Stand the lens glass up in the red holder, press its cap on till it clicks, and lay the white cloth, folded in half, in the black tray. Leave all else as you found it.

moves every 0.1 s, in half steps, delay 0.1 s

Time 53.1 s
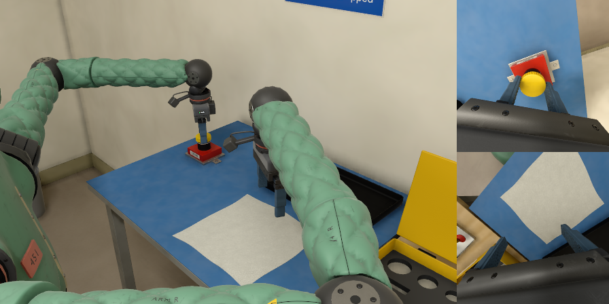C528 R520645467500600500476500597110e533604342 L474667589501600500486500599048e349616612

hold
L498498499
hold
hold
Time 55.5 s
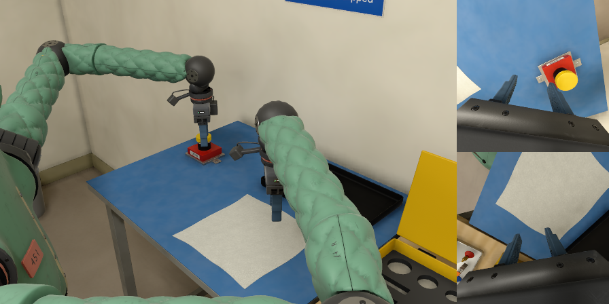C528 R523653464499600500503500600048e533607339 L477659566500600500500500600062e358603611

R506536490501530498500 L512500391500532500500e576430489
R505536491501532498500 L513500387500534500500e584424485
R506536490500532500500 L513498387498532499500e586426479
R505532491500530500500 L514498386497532500500e595430476
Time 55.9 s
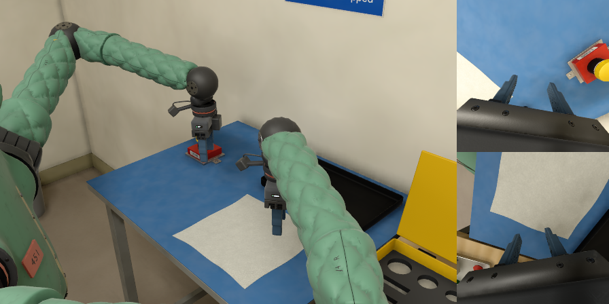C528 R524661463500600500526500597048e533610337 L480659544500600501523499597062e371588609

R504528493500530500500 L515500391499532502500e599438471
R501522496501530498500 L514500388500532500500
R500518497500530500500 L513502393498532499500
R500512497500532500500e502508504 L512510397498532499500e603454460
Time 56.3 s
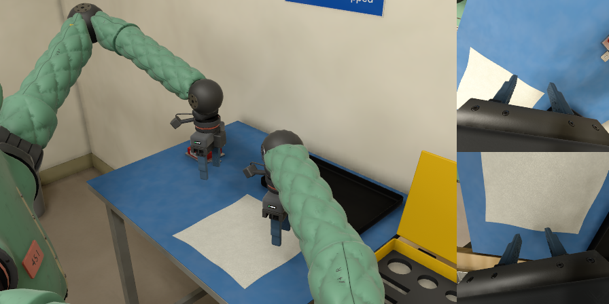C528 R526667462500600500546500589048e533613336 L484660521500600501544499590062e390574603

R498510499500532500500e502504504 L510526406497532500500e605472461
R498506499501528498500 L509536428499530502500e590488469
R498504499501526498500 L505538457500530500500e565508482
R498500499500522500500 L501532480498524499500e538514493
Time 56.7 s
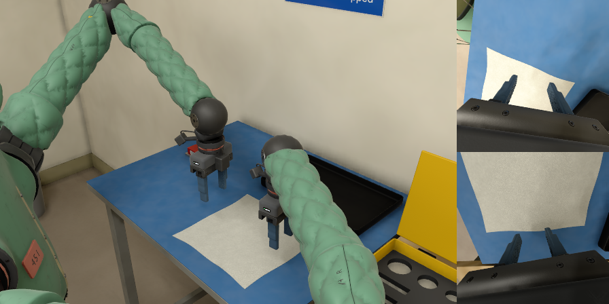C528 R526670462500600500564500577048e533614336 L486666504499600500563500577062e410566595

R497498500500516500500 L498518493498518499500e523514498
R497498497500510500500 L497508497500510500500
R498498496 L497502497500504500500
L500498497
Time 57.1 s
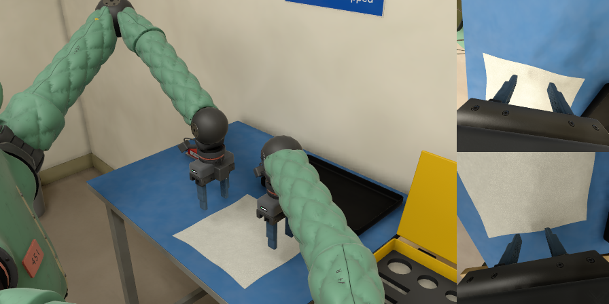C528 R526670462500600500572500569048e533614336 L486670503499600500572501569062e414568595

hold
hold
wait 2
R497496497
R497494497
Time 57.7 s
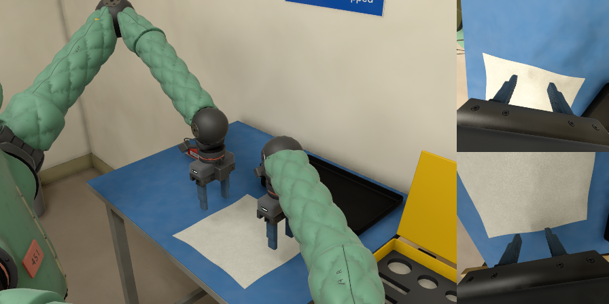C528 R526670462500600500572500569048e533614336 L486670503500600500572501569062e414568595

hold
hold
hold
R500512497 L500510500500500500486
R501528498 L500526503
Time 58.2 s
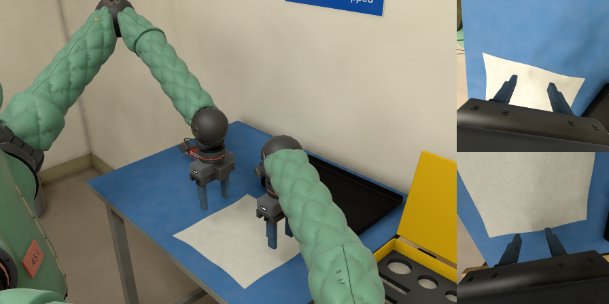C528 R525670462500600500572500569048e533614336 L486670503500600500572501569062e414568595

R506542500 L500540503501502498500
R504546501 L502544504
R501542498503502500500 L499538502
R498528499 L498528499e523504491
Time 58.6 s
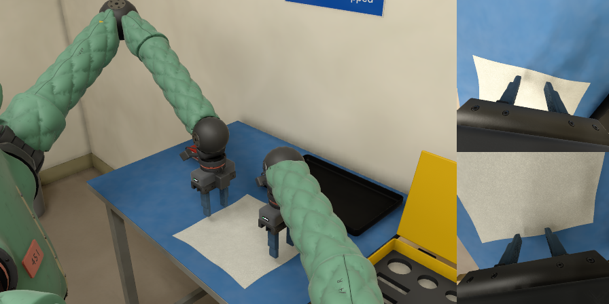C528 R526678462500600500572500569048e533618336 L487678504500600500573500569048e417570595

R500516497 L497516497e520488486
R498508499 L498506499e517482483
L498500499e513490490
Le512500495
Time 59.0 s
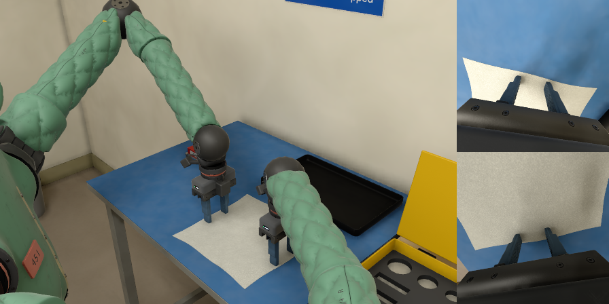C528 R527682462500600501573499569048e533621336 L487682504500600500573500569048e419568593

hold
hold
R500502497500500500490 L498502499500500500490
R500504497500500500490 L498502499500500500490
R498504499500500500490 L498502499500500500490
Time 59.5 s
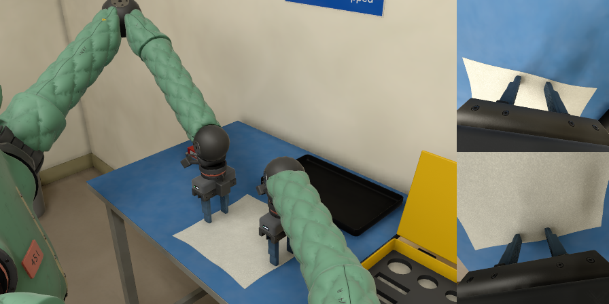C528 R527682462500600500573500569048e533621336 L487682504500600500573500569048e419567592

L500502497500500500490
R500504497500500500490 L498502499500500500490
R498504496501500498490 L498502499500500500490
R497504497501500498490 L498502499500500500490
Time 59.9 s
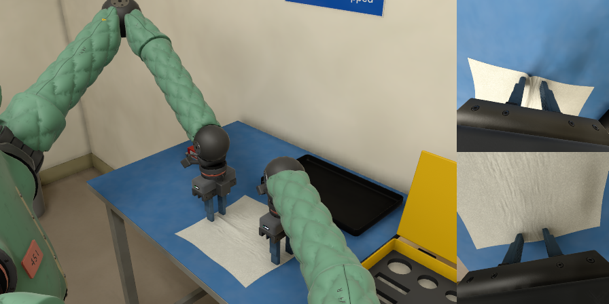C528 R527682462500600500573500569039e533621336 L487682504500600500573500569030e419567592

L498502499500500500490
L498502499500500500490
R501504498500500500490 L498502499500500500490
R501504498500500500490 L498502499500500500490
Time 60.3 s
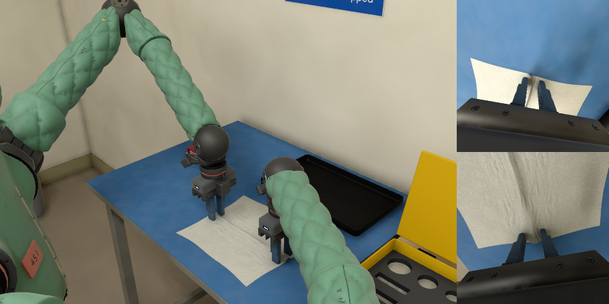C528 R526682462500600500573500569031e533621336 L487682504500600500573500569021e419567592

R500504497500500500490 L498502499500500500492
R500502497501500498490 L500502497500500500494
R500504497501500498494
R498504499500500500494
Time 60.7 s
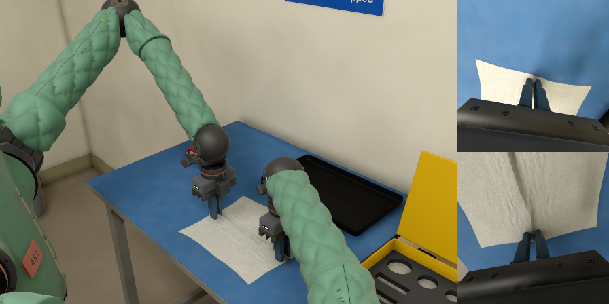C528 R527682462500600500573500569012e534621336 L487682504500600500573500569006e419567592

hold
hold
R498484496 L498482499500500500490
R498462496 L498460499
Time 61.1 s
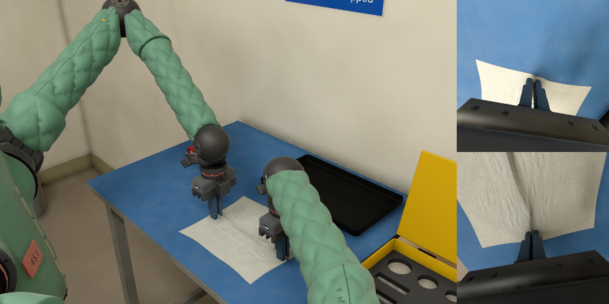C528 R527682462500600500573500569003e534621337 L487682504500600500573500569006e419567592

R497434497503500500495e499468502 L498434499
R496414499e499456504 L497416497501500498500
R497406497500500500500e499454504 L497408497
R500408497 L500408497
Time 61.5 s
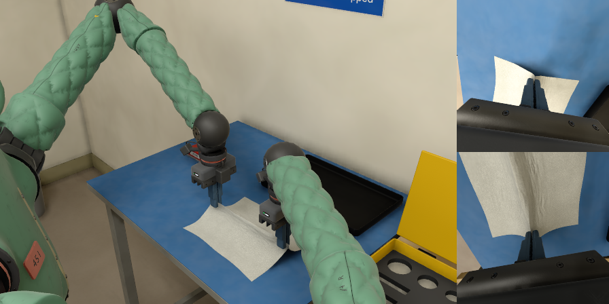C528 R527671462500600501573499569002e533615336 L487671504500600500573500569002e413563593

R504412501 L504412501e479480497
R512412505 L513412506e481484497
R527424518 L530424520e490490497
R548436530500502500500 L549436532500502500500e504494495
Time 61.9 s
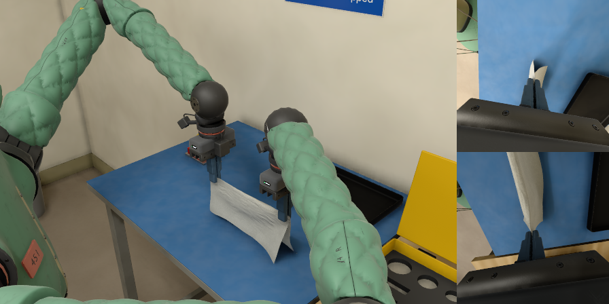C528 R528652463500600500573500569002e533605337 L488652505500600500573500569002e406558592

R564464542 L566464543e521502494
R573484547501502498500 L576486550500502500500e534510495
R576500550501502498500 L581500554500502500500
R578502551 L581500554501502498500
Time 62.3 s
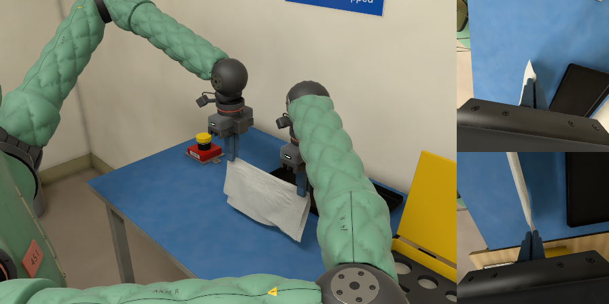C528 R540644471499600500573500568002e533601346 L501644514500600499574501568002e407557592

R576502550501502498500 L579502552
R576502550e502504571 L579500552501502498500
R574502548500502497500e501506575 L578502551
R573502547500502497500e500510577 L576502550501502498500e554520489
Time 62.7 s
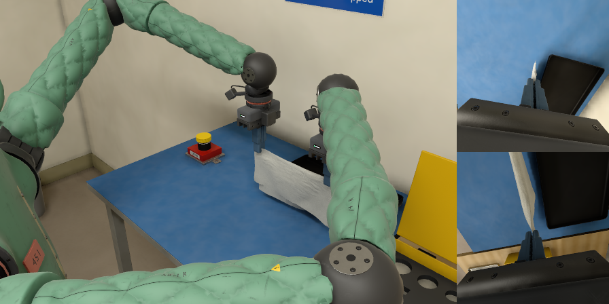C528 R557645482499600500574501567002e534602358 L518645525500600499574501567002e413559590

R558502540501504498500e499512568 L563502541501502498500
R539502525 L542500528501502498500
R522498511 L522496514501502498500
R510496503 L510494503
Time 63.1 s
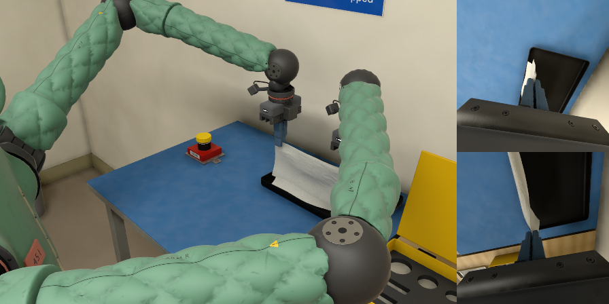C528 R570646491499600500576501565002e534602369 L532646535500600499575500566002e420561589

L503496500
hold
R498498499
hold
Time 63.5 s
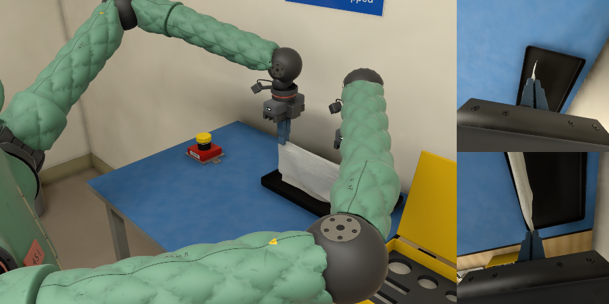C528 R571646492500600501576500565002e534602370 L534645536500600500576500565002e421561588

hold
hold
R498496496
R498496496 L498496496
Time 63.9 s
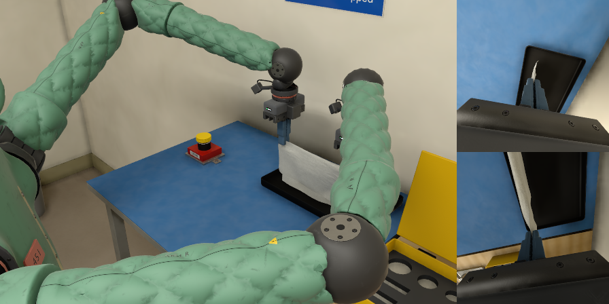C528 R571646492500600501576500565002e534602370 L534646536500600500576500565002e421561588

hold
hold
hold
hold
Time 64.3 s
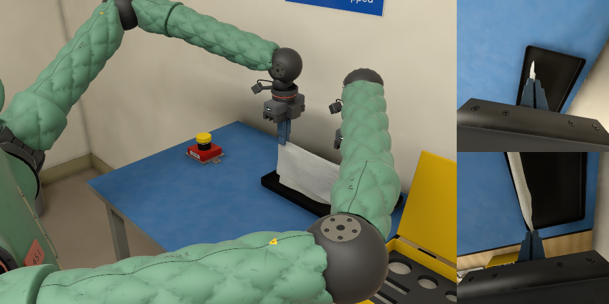C528 R571646492500600501576500565002e534602370 L534646536500600500576500565002e421561588

hold
hold
hold
hold
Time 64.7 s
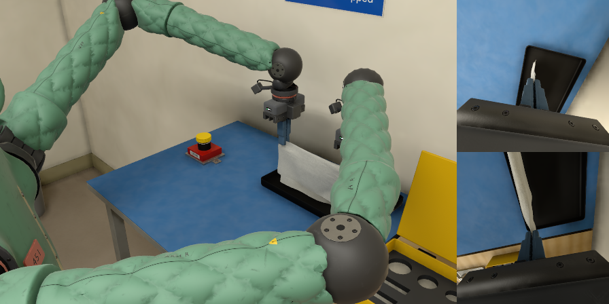C528 R571646492500600501576500565002e534602370 L534646536500600500576500565002e421561588

hold
hold
hold
hold
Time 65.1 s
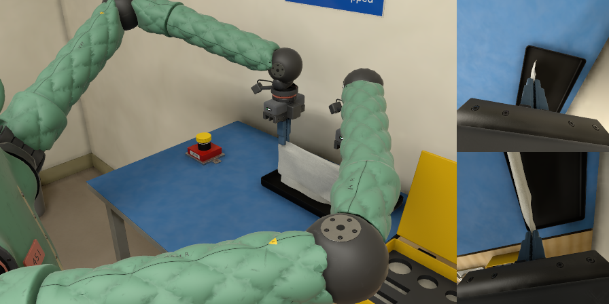C528 R571646492500600501576500565002e534602370 L534646536500600500576500565002e421561588

hold
hold
hold
hold
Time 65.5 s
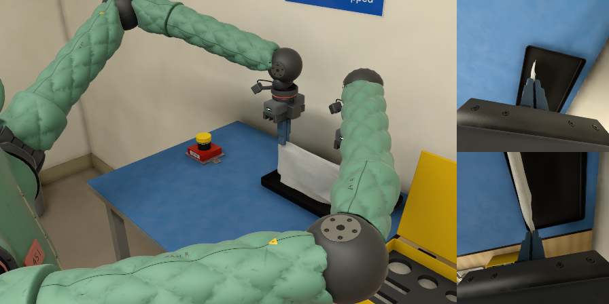C528 R571646492500600501576500565002e534602370 L534646536500600500576500565002e421561588

R499514502 L499514502
R501534508 L499534507
R507550517 L505550515
R514556523 L513554522
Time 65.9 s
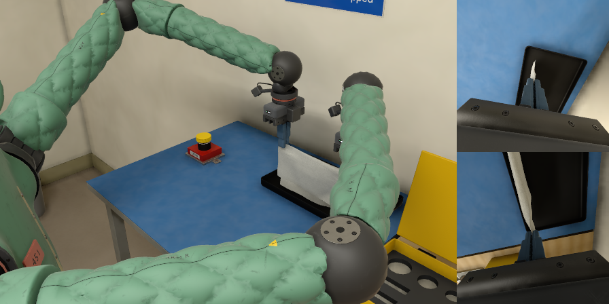C528 R571649493500600501576500565002e534604371 L534649536500600500576500565002e422562589

R523554528e498532554 L523554528
R531548529 L531548529
R535544530 L535544530
R535544530 L535544530
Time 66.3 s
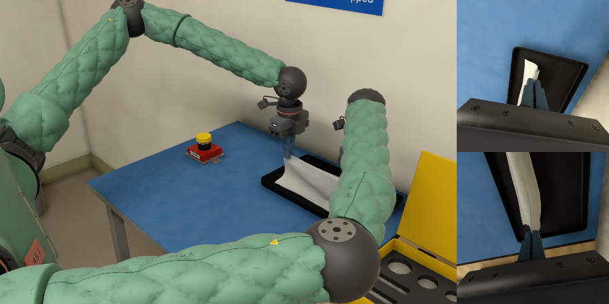C528 R576661499499600500576500565002e534610378 L539661542500600500576500565002e426567589

R536544531 L536544531
R536544531 L536544531e546544492
R533542529 L533540529
R532538527 L532536527
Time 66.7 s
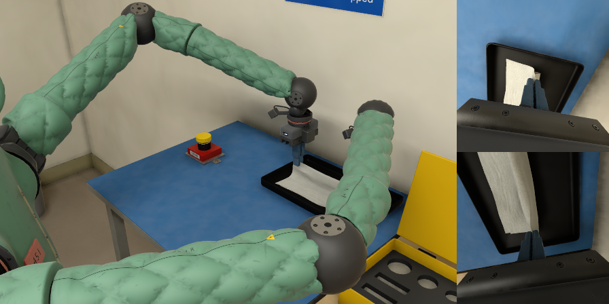C528 R584671506499600500576500565002e532616389 L546671549500600500576500565002e433573588

R527528523 L529526522
R523518517 L523520517
R513510509 L514510512
R506504505 L506504505
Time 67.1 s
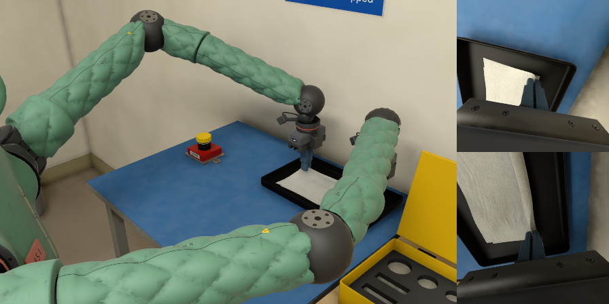C528 R591678511499600500576500565002e530620398 L553678555500600500576500565002e437577587

Re490508533 L502498501
R500502497
hold
hold
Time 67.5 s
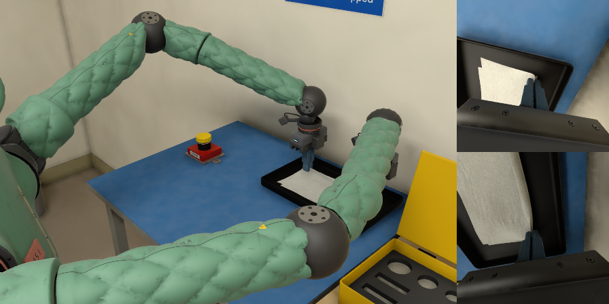C528 R592679512500600500576500565002e530620400 L554679556500600500576500565002e438578587

hold
R497496497
hold
hold
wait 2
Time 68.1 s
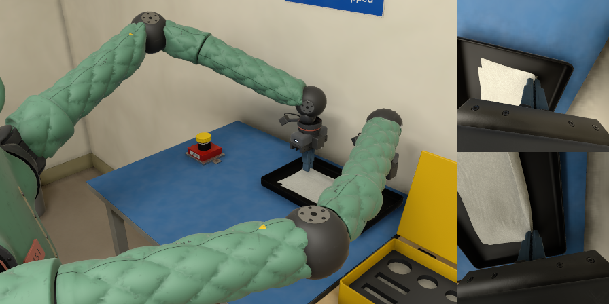C528 R592679512500600501576500565002e530620400 L554679556500600500576500565002e438578587

R497496497
hold
hold
hold
R498496496500500500524 L498498499500498500524
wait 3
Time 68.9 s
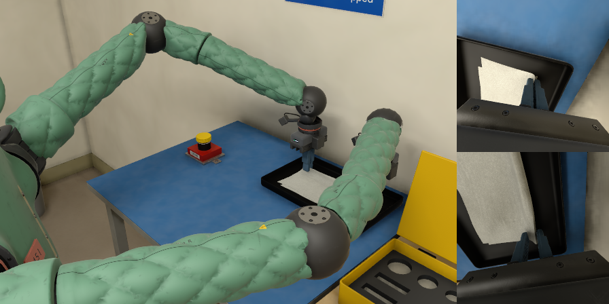C528 R592679512500600500576500565026e530620400 L554679556500600500575500566007e438578587

hold
R497496497
R498496499 L501494498
R508492507 L509488505
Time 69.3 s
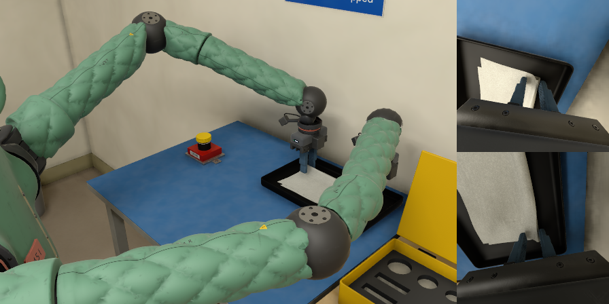C528 R592679512500600500576500565026e530619400 L554679556500600500575500566026e438578587

R518484516 L517480514
R517462517 L517458514
R509436511 L511434509
R498416496 L498416499
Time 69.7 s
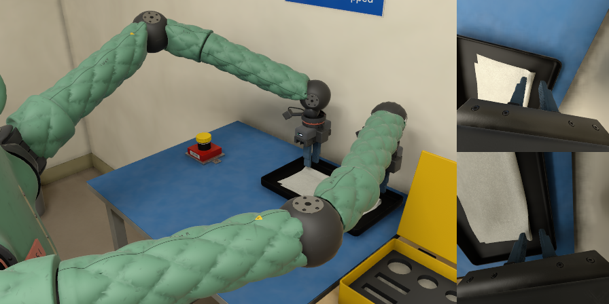C528 R595674515499600500576500565026e528618406 L557674558500600499575500566026e439577586

R483412486e494464510 L486410488
R468420470 L469418471
R454430458 L454430458
R442444448 L441444449
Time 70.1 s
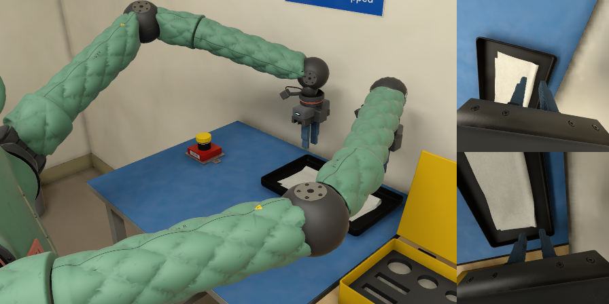C528 R591657511500600500576500565026e529609401 L553657555500600500575500566026e434570586

R436456445 L438454446500502500500
R447468454e509492453 L447468454
R461476466 L462478465
R477486480 L477488480
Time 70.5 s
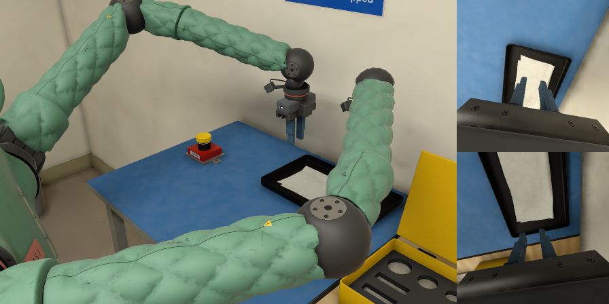C528 R580649502500600501576499565026e532605385 L542649545501600500576499565026e425564588

R488494487 L488492490
hold
hold
hold
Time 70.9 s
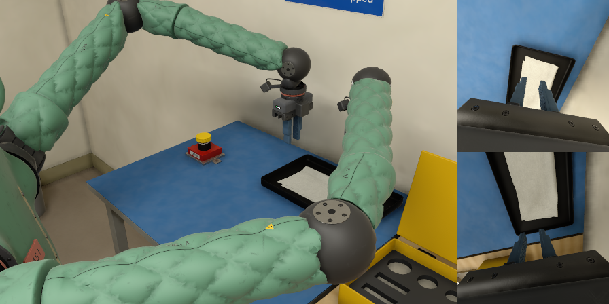C528 R578648500500600500576500565026e533604381 L540648544500600500576500565026e424563588

hold
R497496497 L497496497
hold
hold
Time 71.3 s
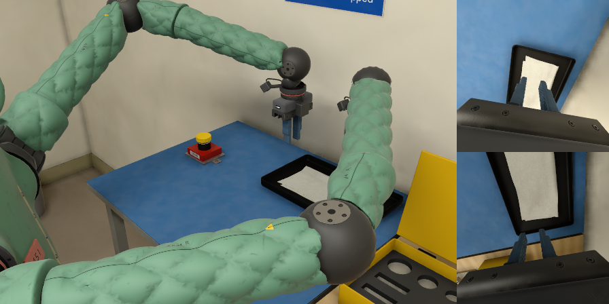C528 R578648500500600500576500565026e533604381 L540648543500600500576500565026e424563588

hold
hold
hold
hold
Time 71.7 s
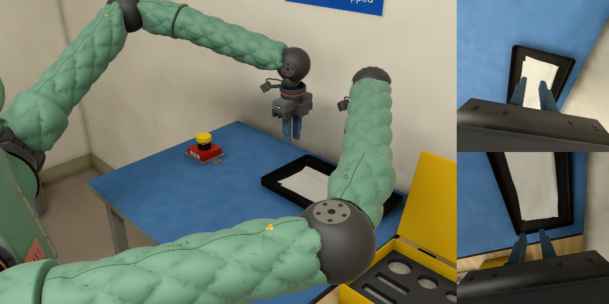C528 R578648500500600500576500565026e533604381 L540648544500600500576500565026e424563588

done
